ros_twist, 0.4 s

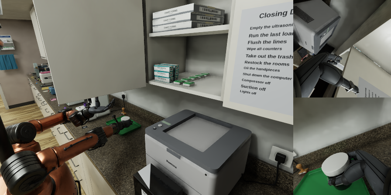R 709 238 93, 41 85 -34, 90 -44 0, 65, tips 12 1 105, 17 78 105, 3 79 105, -11 78 103. L 424 -57 458, 28 -31 91, -64 64 42, 81, tips 13 10 103, 17 -89 104, 4 -90 105, -10 -90 102. Camera 92 -804 717, 60 73 -33, 76 -65 -4

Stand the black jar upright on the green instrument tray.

right_twist: {linear: {x: -0.012, y: 0.030, z: -0.024}, angular: {x: -0.02, y: -0.01, z: 0.00}}
right_gripper: {position: 0.050}
right_thumb: {thumb_x: 0.000, thumb_y: 0.000, thumb_z: 0.000}
right_index: {index_x: 0.000, index_y: 0.000, index_z: 0.000}
right_middle: {middle_x: 0.000, middle_y: 0.000, middle_z: 0.000}
right_ring: {ring_x: 0.000, ring_y: 0.000, ring_z: 0.000}
left_twist: {linear: {x: 0.000, y: 0.000, z: 0.000}, angular: {x: 0.00, y: 0.00, z: 0.00}}
left_gripper: {position: 0.081}
left_thumb: {thumb_x: 0.000, thumb_y: 0.000, thumb_z: 0.000}
left_index: {index_x: 0.000, index_y: 0.000, index_z: 0.000}
left_middle: {middle_x: 0.000, middle_y: 0.000, middle_z: 0.000}
left_ring: {ring_x: 0.000, ring_y: 0.000, ring_z: 0.000}
